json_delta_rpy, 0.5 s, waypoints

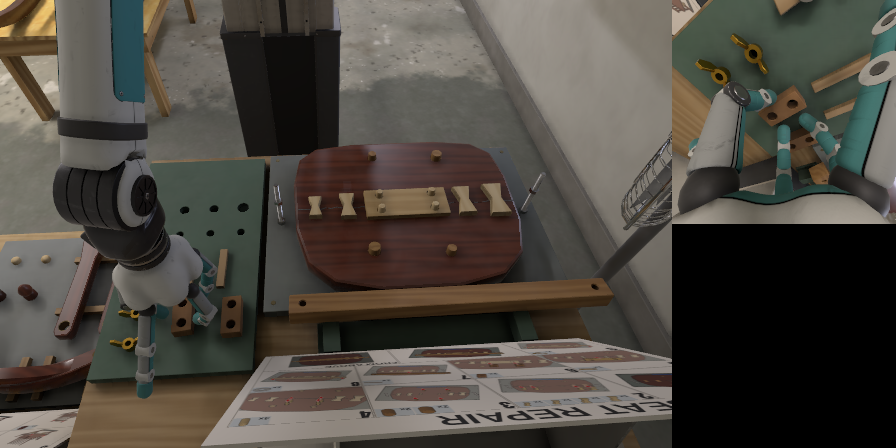R 672 -131 884, -1 0 -100, -11 99 0, 40, tips 0 -28 147, 113 -37 129, 17 23 147, -17 22 146, -113 -37 129. Base. Camera 958 70 1435, -61 4 -79, 6 100 1

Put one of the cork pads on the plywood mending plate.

{"arm": {"position": {"x": 0.5, "y": 0.1, "z": -10.6}, "rotation": {"roll": 0.0, "pitch": -0.1, "yaw": 0.0}, "thumb": {"thumb_x": 0.0, "thumb_y": -0.2, "thumb_z": 0.1}, "index": {"index_x": 0.3, "index_y": -0.3, "index_z": -0.1}, "middle": {"middle_x": -0.5, "middle_y": -0.3, "middle_z": 0.2}, "ring": {"ring_x": -0.3, "ring_y": 0.2, "ring_z": 0.1}, "little": {"little_x": -0.1, "little_y": 0.0, "little_z": 0.3}}}
